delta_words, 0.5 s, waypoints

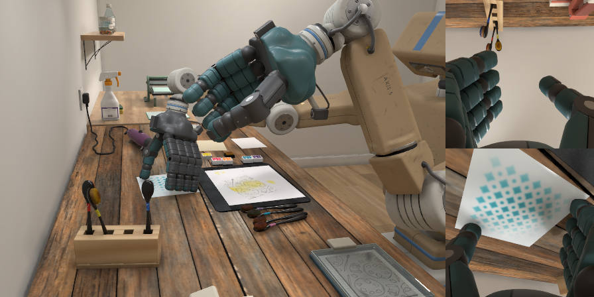R -156 398 990, -19 94 -30, 75 -6 -66, 132, tips 0 -75 185, 43 83 186, 14 83 186, -14 83 186, -43 83 186. L -7 139 593, -79 59 -18, 23 0 -97, 60, tips 0 44 180, 43 -42 183, 14 -42 183, -14 -42 183, -43 -42 183. Camera 433, 1 30 95, 100 -3 0

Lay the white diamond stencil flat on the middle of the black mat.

R down 16 tipaway 0 close 27t500516500i500490500m500490500r500490500l500490500 L left 1 open 1t500500500i500500500m500500500r500500500l500500500
